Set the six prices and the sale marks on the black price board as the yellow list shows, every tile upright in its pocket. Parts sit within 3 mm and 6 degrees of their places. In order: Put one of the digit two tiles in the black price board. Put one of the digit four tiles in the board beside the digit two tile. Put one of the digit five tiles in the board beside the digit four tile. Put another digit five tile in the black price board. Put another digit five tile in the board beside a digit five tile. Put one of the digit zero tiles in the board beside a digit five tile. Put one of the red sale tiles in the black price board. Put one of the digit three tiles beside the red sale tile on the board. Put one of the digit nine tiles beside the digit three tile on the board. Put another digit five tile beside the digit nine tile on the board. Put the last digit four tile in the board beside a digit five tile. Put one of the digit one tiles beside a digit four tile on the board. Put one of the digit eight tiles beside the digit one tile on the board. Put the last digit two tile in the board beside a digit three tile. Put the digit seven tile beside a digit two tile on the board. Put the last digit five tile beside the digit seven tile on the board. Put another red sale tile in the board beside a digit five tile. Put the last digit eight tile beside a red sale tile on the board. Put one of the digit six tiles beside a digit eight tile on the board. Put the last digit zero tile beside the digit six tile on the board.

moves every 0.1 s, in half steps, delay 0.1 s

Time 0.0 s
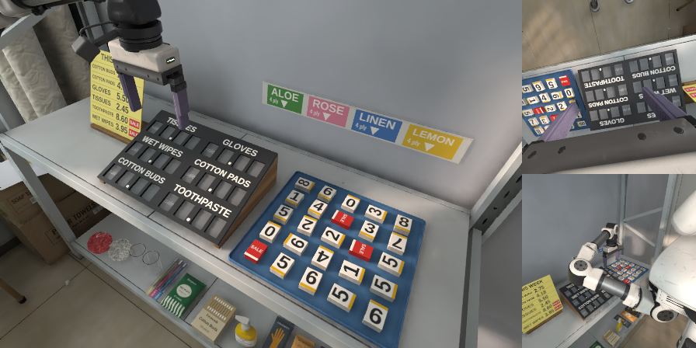C541 R459568374501600500413501549110e373532390

hold
B500499500
B500496500
B501492500
B502487500
B502483500
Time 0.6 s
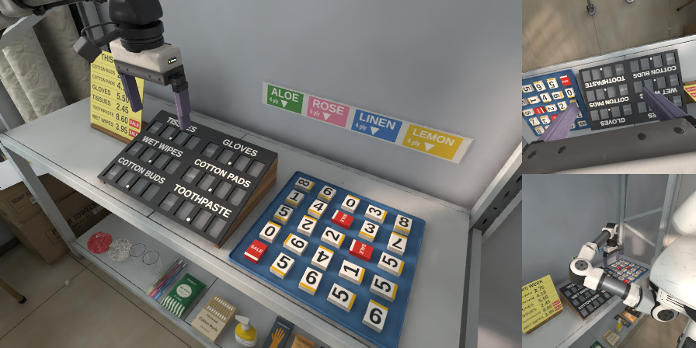C541 R461568373501600500413501549110e376532389

B502479500
B502476500
B503473500
B503469500
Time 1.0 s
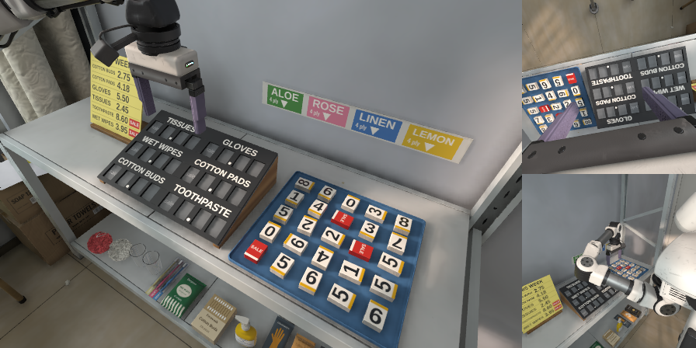C541 R469568369501600500413501549110e385532385

B504466500
B504464501
B504462501
B504459500
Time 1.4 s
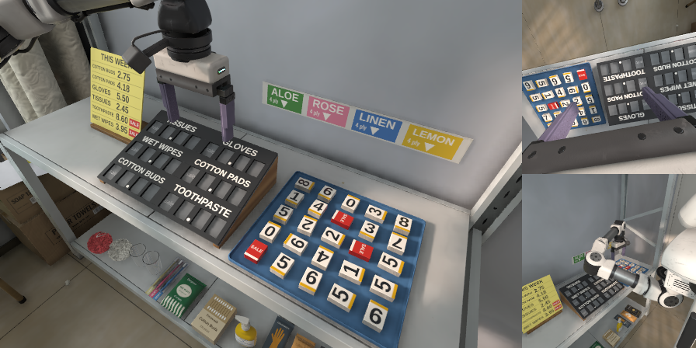C541 R483568364501600500413501549110e399532379

B504457500
B505456500
B505456500
B505455500
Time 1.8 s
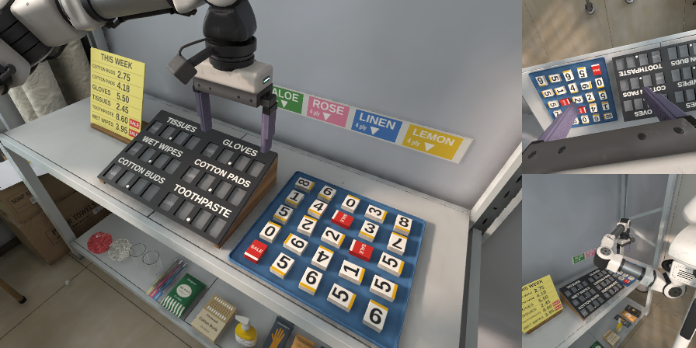C541 R500568356501600500413501549110e416532371

B504455500
B505455500
B505456500
B505457501
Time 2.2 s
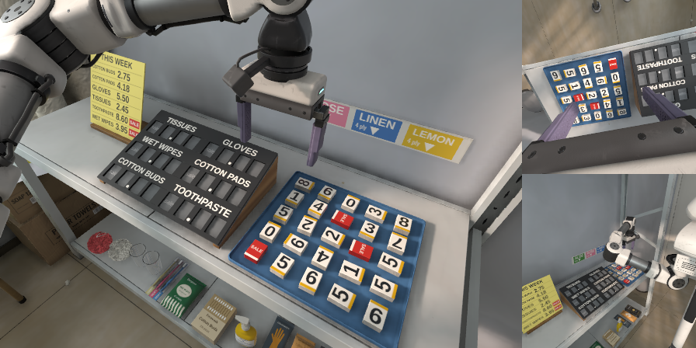C541 R518568349501600500413501549110e434532363

B504459501
B504461500
B504463500
B504465500
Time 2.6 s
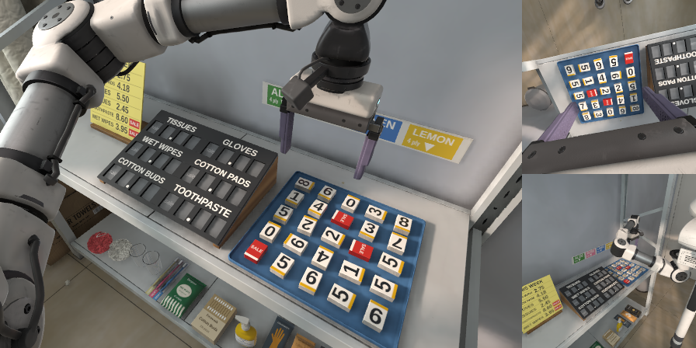C541 R533568342501600500413501549110e449532357

B503468500
B503471500
B502474500
B502478500
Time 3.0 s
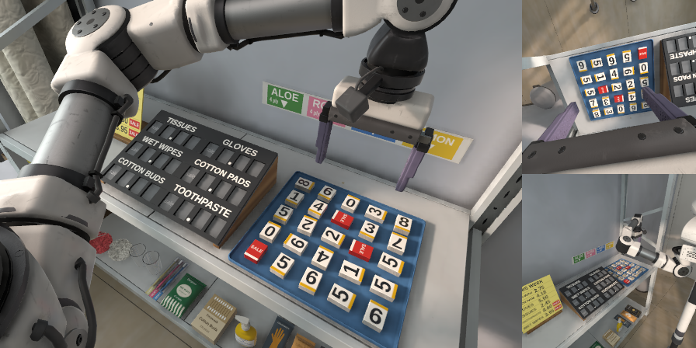C541 R546568336501600500413501549110e461532352

B502482500
B502486500
B501490500
B501494500
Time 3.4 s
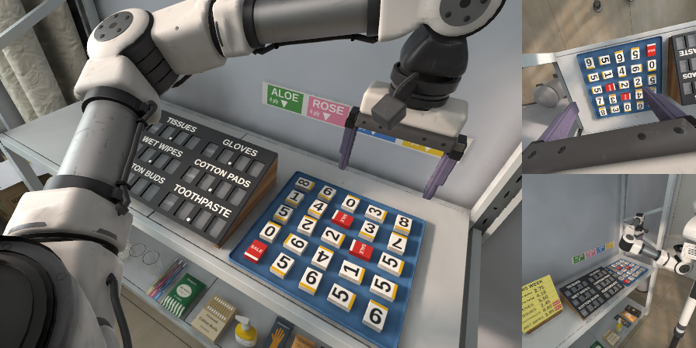C541 R553568334501600500413501549110e467532349

hold
hold
hold
hold
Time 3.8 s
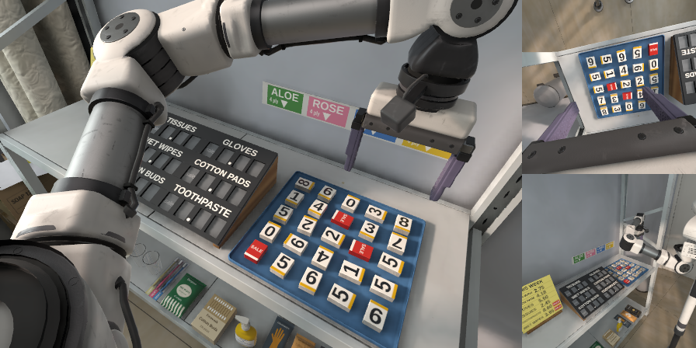C541 R553568333501600500413501549110e467532349

hold
R500496504500500500460
R499496508500500500460
R497522518500502500460
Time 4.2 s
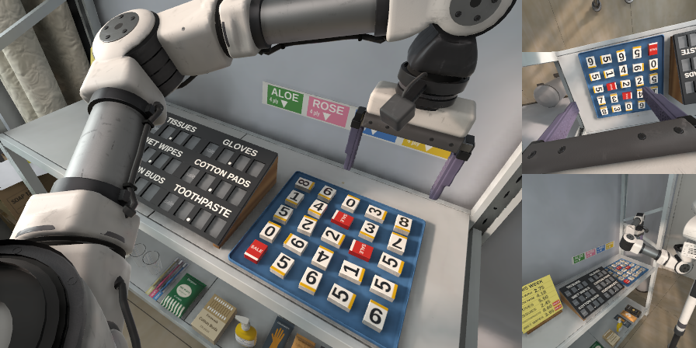C541 R553568334501600500413501548110e467532349

R495556532
R494592546500502500500
R496616552500504500460
R494628554500504500468
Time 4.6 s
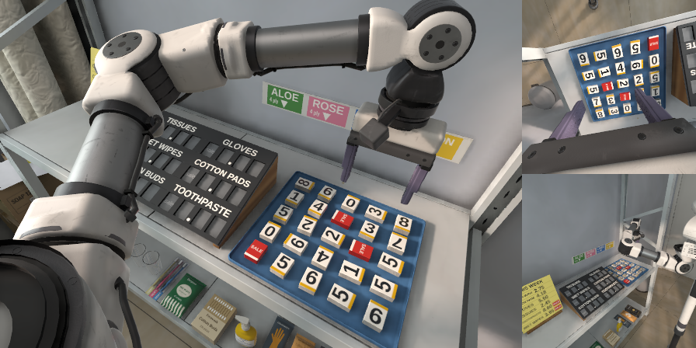C541 R552586343500600499414501550071e464542352

R494630552
R494630552502502500500
R494628550502504500500
R494618544
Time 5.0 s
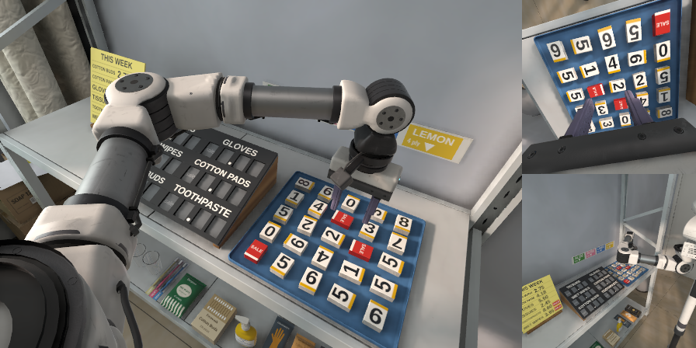C541 R551614354500600500415500552054e461557353

R495602534
R496574522
R499546510
R500520504
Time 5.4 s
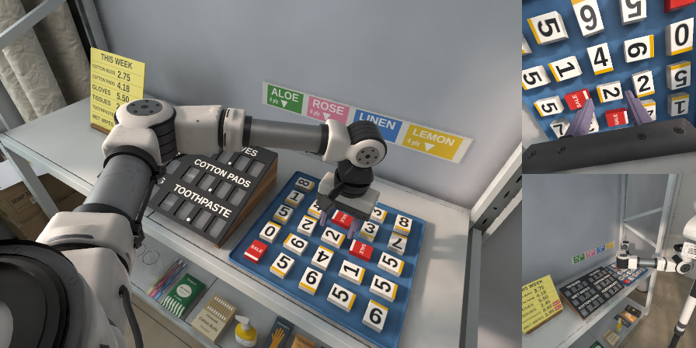C541 R551631359500600500415500553054e461565354

R500506500500502500500
hold
hold
R500510500
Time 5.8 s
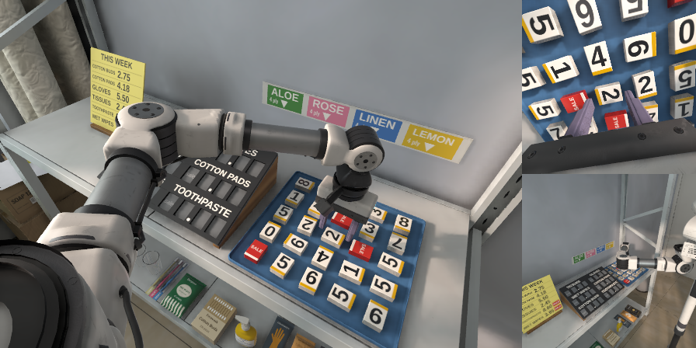C541 R550631359500600500415500553054e461565354

R500520500
R500524500
R500520500500500500486
R498512500
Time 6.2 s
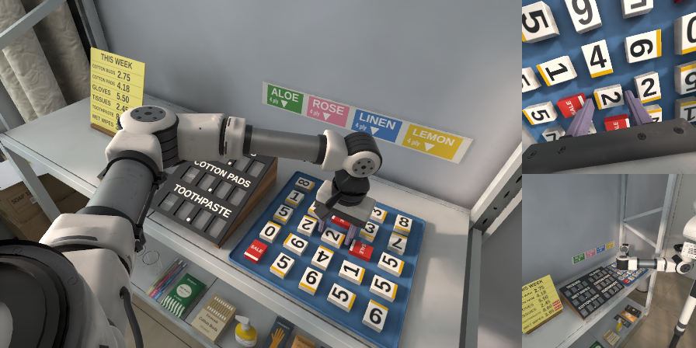C541 R550636359500600500415500553054e461567353

R500506500
R500502500
hold
hold
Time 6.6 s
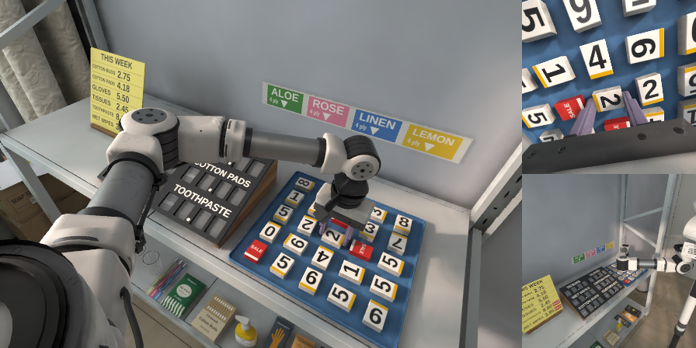C541 R550637359500600500415500553045e461568353

hold
R500500500500500500493
hold
R500500500500500500504
hold
R500496500
R500482500
R496464502500496500500
R483438511500482498500
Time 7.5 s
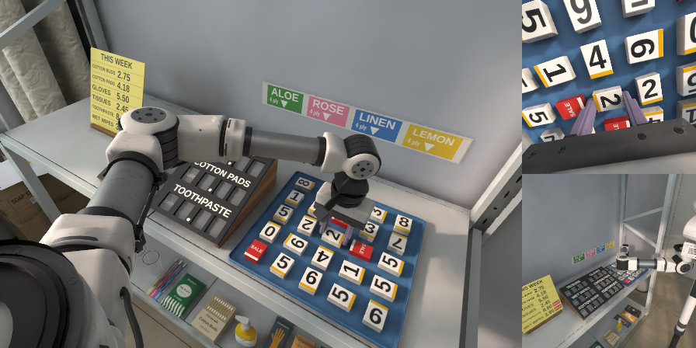C541 R550634359500600500415500553045e461566353

R468422519502464498500
R451426532502442498500
R439442539500426496500e437476487
R430458544500420496500e433490484
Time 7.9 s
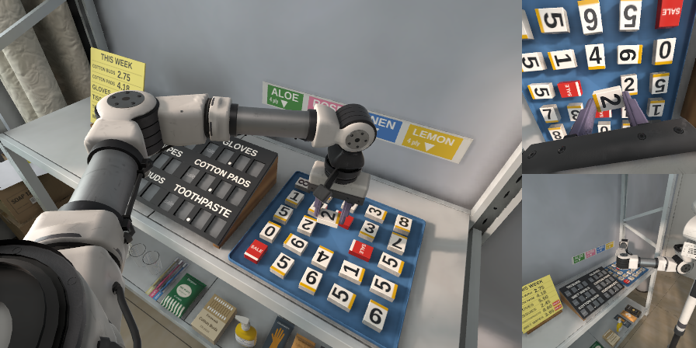C541 R542619364502600502403501523045e450558352

R428468544500418496500e435492483
R430474544502418494500
R430480544501418494500
R432482544501418494500
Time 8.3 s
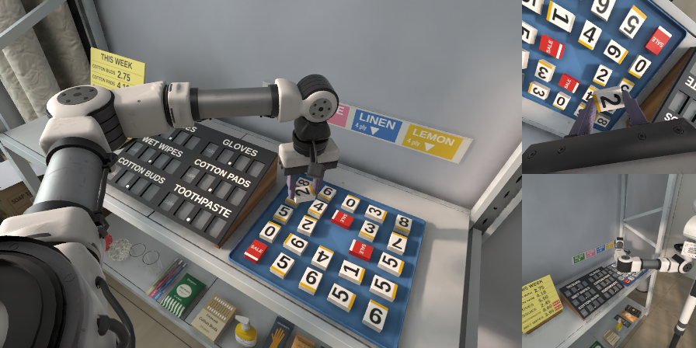C541 R527613374504600504407505464045e436556348

R430482544499418494500
R430486544499416492500
R428488546499416492500
R428488546499416492500
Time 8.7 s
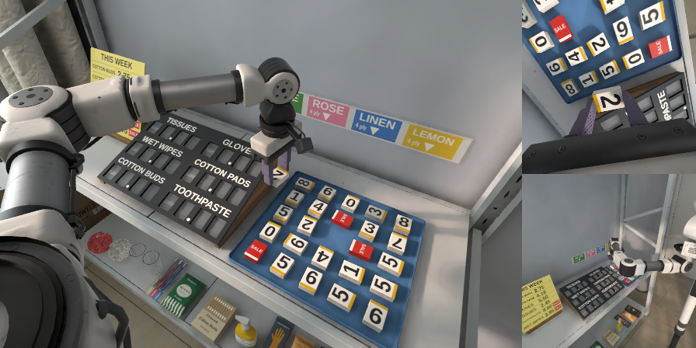C541 R512609383507600506446509416045e425555342

R428488546497416492500
R430490546497416490500
R430492546497416490500
R430494544497418490500
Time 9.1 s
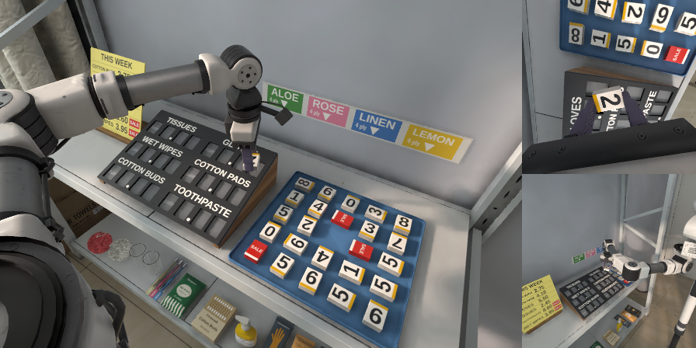C541 R497607393510599508506508400045e417555337

R430494544495418490500
R430494544495418490500
R430496544495418488500e477512482
R430496546495418488500
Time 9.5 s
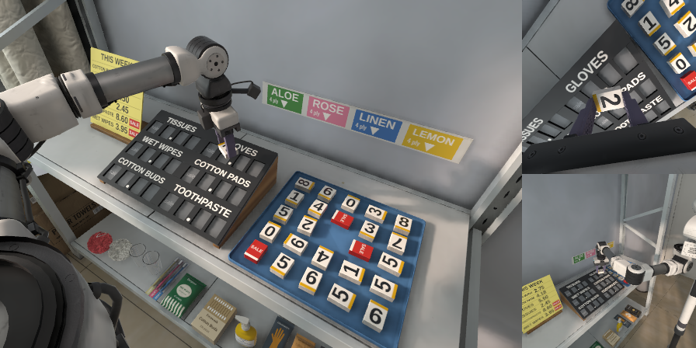C541 R482605403512599511562501422045e411555333

R432498546493420487500
R430496546493420487500
R430498546493418487500
R430500546491418485500
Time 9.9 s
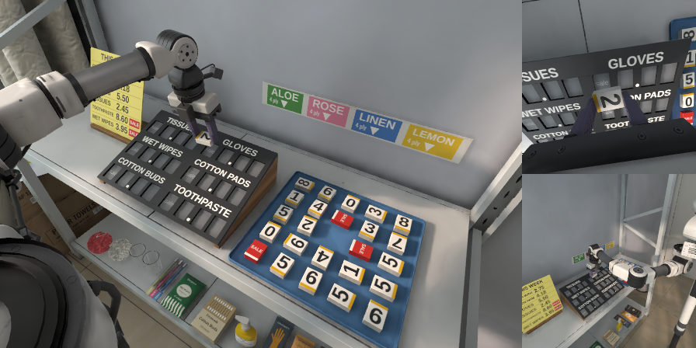C541 R467605413514598513595490471045e409556331

R432502544491418485500
R432502544491420485500
R432502546491420485500
R432506548489418485500
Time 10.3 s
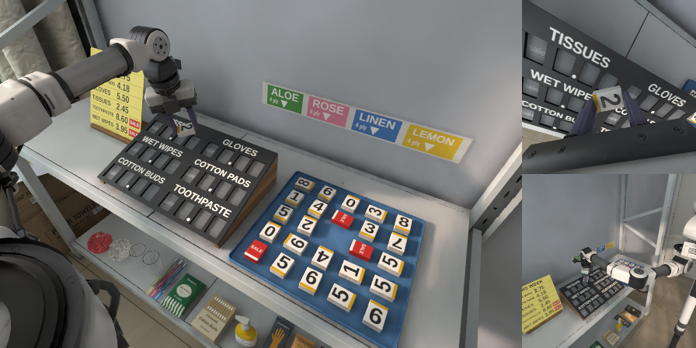C541 R452605423517597515593479531045e409557331

R434510547489420483500
R442518543491430485500
R453522536493444489500
R476526526495464494500
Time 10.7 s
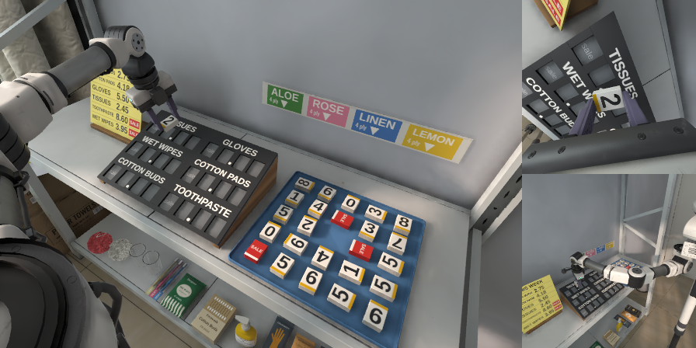C541 R439608432519597517560474576045e412559334

R491524515498482496500
R499516506
hold
hold
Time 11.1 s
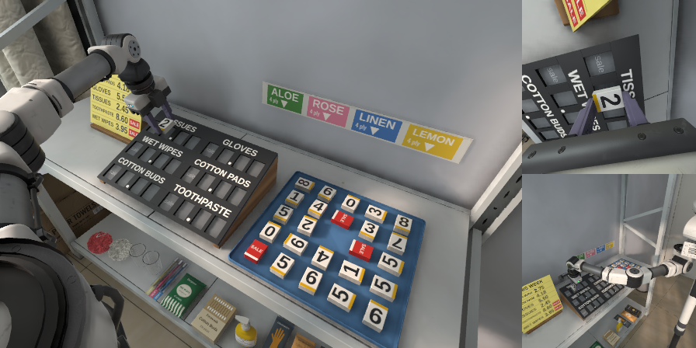C541 R437612435520596518549474583045e414561335

hold
R498502496
R497506494
R498510498
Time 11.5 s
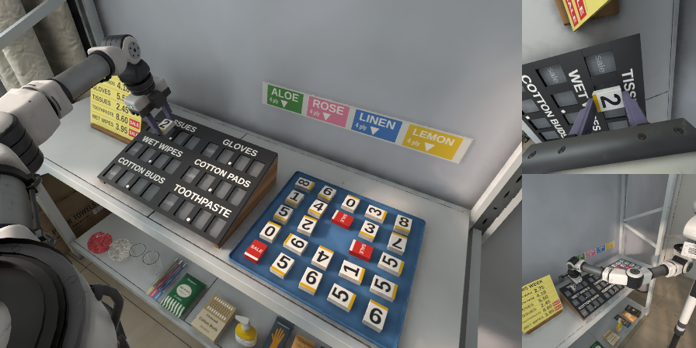C541 R436613434520596518549474583045e413561334

R502512502500500498500
R502514504
R501512506
R501508508502500502500
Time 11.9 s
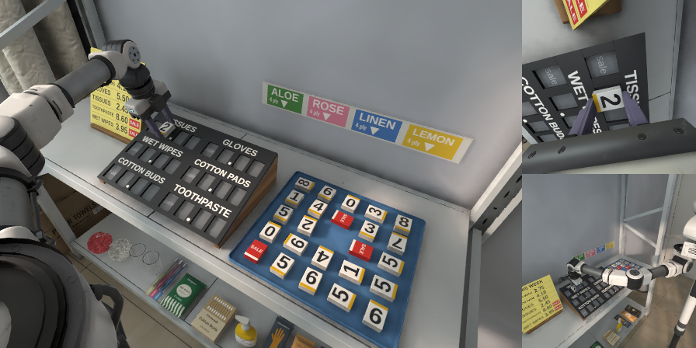C541 R436616435521596518549474583045e413563335

R501506508504498502500
R500508504510496503500
R502510500514496505510
R502506498510498505509
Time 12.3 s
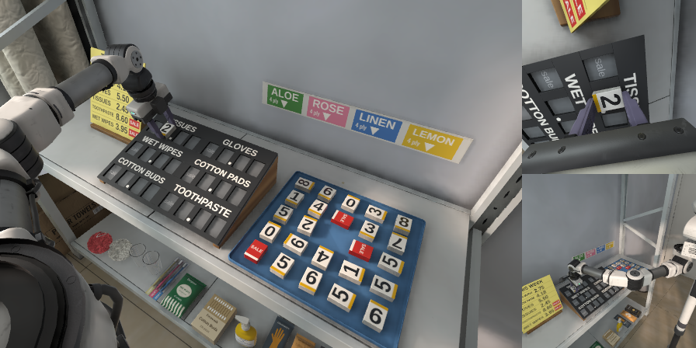C541 R437617436518595525548470582045e411563333

R502504498
hold
R500502500500500498500
R500500500
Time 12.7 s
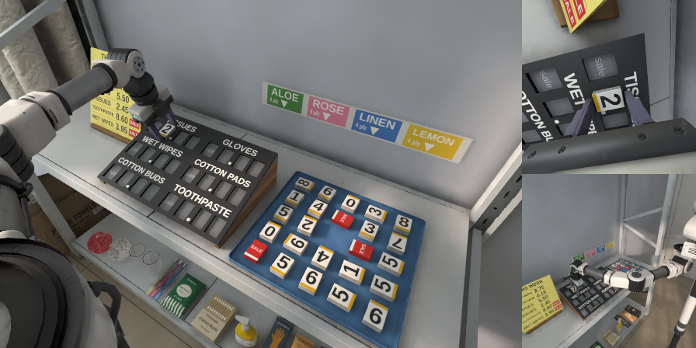C541 R437618436517595526548469582054e410564332

hold
hold
hold
R499484494500502502500
R503468484502506504500
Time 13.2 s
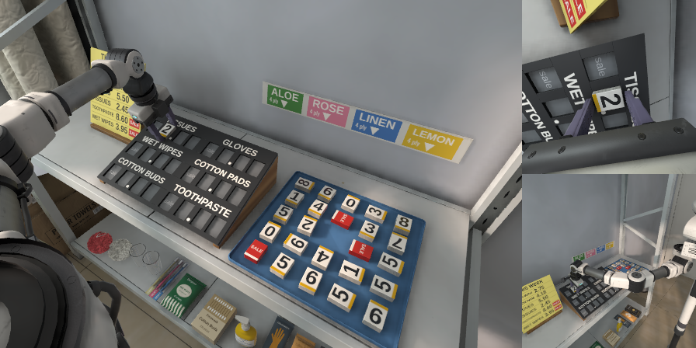C541 R437618436517595526548469582054e409563332

R523460464503524508500
R547464444503544512500
R568474431502560518500
R581484424502568520500
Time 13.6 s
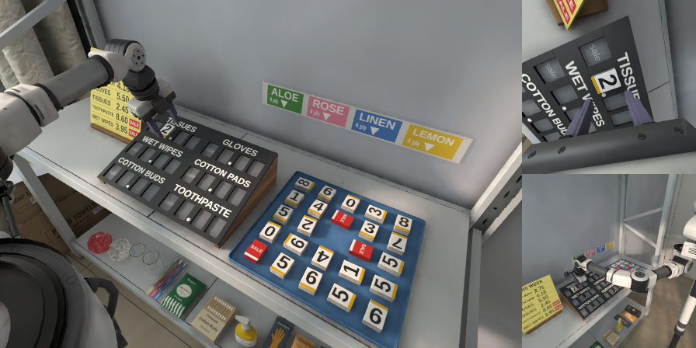C541 R443610427516595525567471568054e404558327

R587492423502572520500
R587496425502572520500
R589500425502574520500e502492500
R589504425500574518500
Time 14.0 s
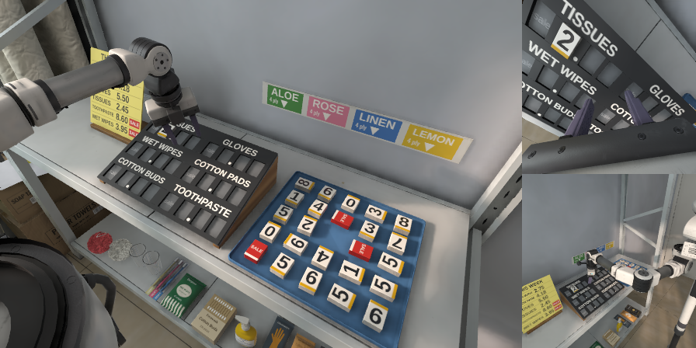C541 R462608411512597521596483523054e403555325

R588504427501574516500
R588504429501574516500
R588508427499572516500
R588508427499572514500
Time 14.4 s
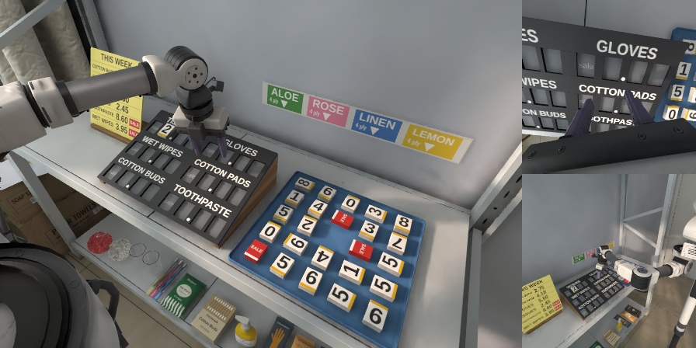C541 R480609395509598516595496469054e407553329

R588508429499574512500
R588510429499574512500
R588512429497574512500
R588514429497572512500
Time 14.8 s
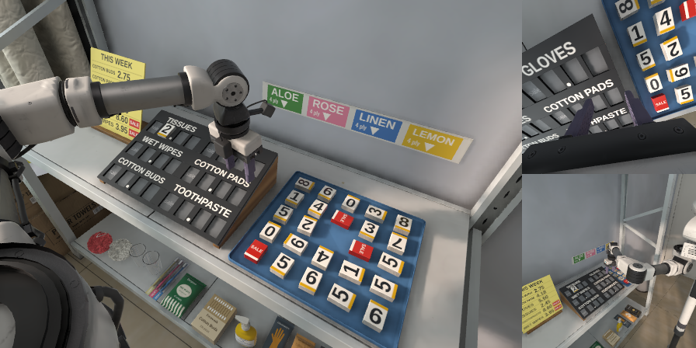C541 R499611380507599511565504424054e416551336

R588516429497572510500
R586518429495574510500
R586520431495574508500
R588522431495572508500e577516541
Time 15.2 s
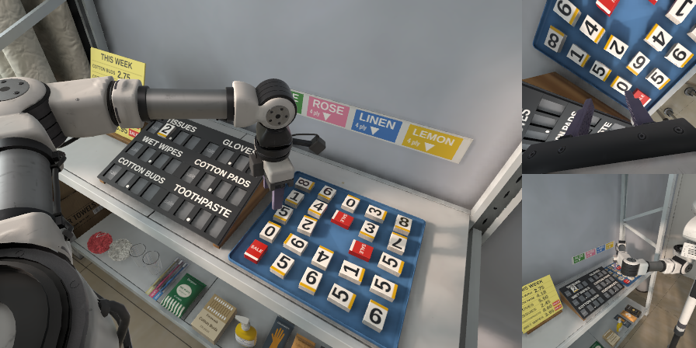C541 R518614364503600506516505401054e430552344

R588528431496572506500
R586536433494570505500
R571548444494560503500
R554556458496546502500
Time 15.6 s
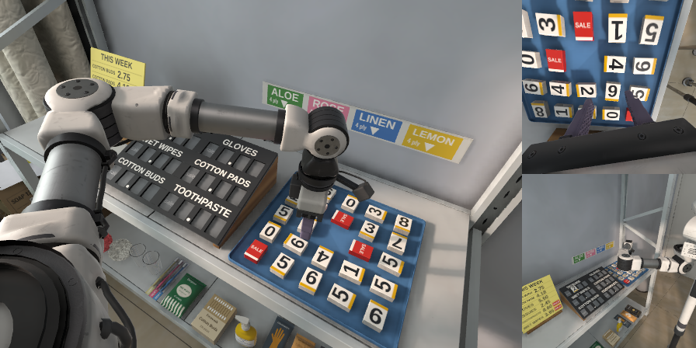C541 R537621350500600501464501407054e448556351

R530550476498526500500
R511536491500510500500
R502518498
hold
